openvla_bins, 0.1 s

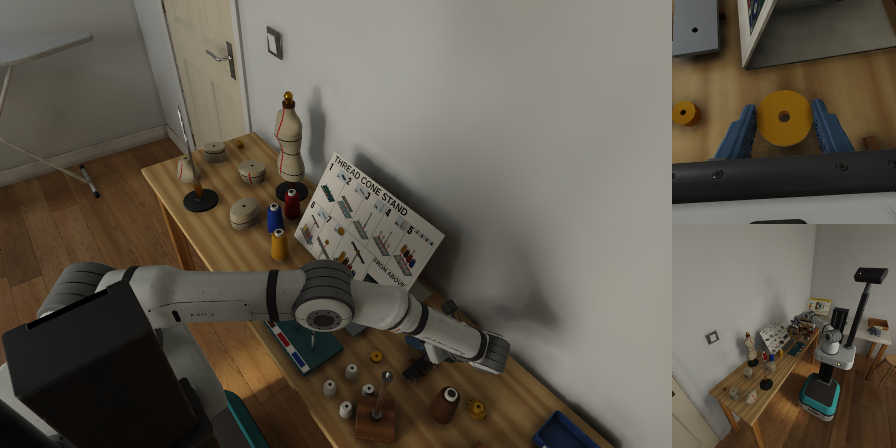R 207 275 997, -43 9 90, 83 -35 43, 51. Base. Camera 919, 5 -72 -69

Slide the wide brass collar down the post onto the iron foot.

123 113 119 128 128 128 87 128 128 128
